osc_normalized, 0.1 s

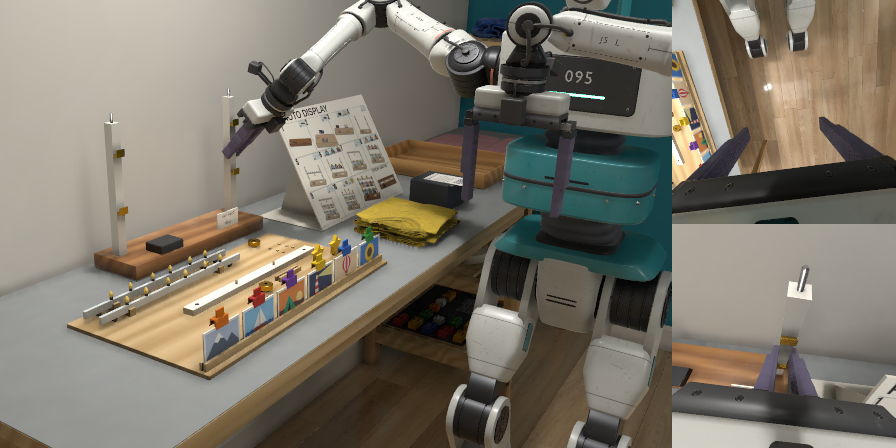R 200 -748 188, -1 -70 -72, -100 1 0, 19. L 440 -5 262, 0 0 -100, 0 100 0, 128. Base. Camera 1504 334 574, -81 -49 -31, -53 85 3

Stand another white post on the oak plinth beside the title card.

[-0.001, -0.001, -0.020, 0.000, 0.000, 0.000, 1.00, 0.000, 0.000, 0.000, 0.000, 0.000, 0.000, -1.00, 0.000, 0.000, 0.000]
